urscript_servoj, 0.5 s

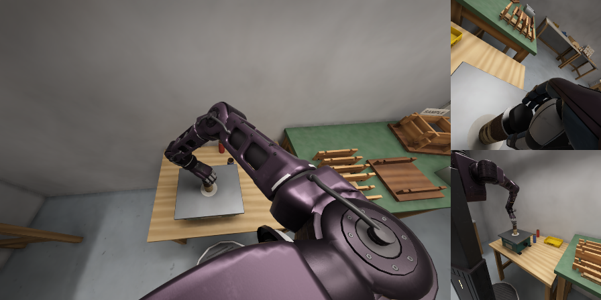R joints 82 1 -137 64 -68 81 7, 441 -85 307, 0 0 -100, -65 -76 0, 51, tips 13 8 105, 18 71 106, 3 71 106, -10 71 102, -23 73 92. Torso joints 919. Base. Head -25 53. Camera 119 -32 932, 54 -25 -80, -42 -91 0
servoj([1.4348, 0.0254, -2.3966, 1.1249, -1.1863, 1.4066, 0.1258])
rq_move(94)
set_thumb([0.013, 0.008, 0.105])
set_index([0.018, 0.071, 0.106])
set_middle([0.003, 0.071, 0.106])
set_ring([-0.010, 0.071, 0.102])
set_little([-0.023, 0.073, 0.092])
set_torso([0.919])
set_base([0.000, 0.000, 0.0000])
set_head([-0.4339, 0.9293])

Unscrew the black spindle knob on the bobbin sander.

servoj([1.3760, 0.2158, -2.2844, 0.9782, -0.7386, 1.2898, 0.6858])
set_ring([-0.010, 0.072, 0.102])
set_little([-0.023, 0.074, 0.092])
set_torso([0.920])
set_base([0.000, 0.000, 0.0001])
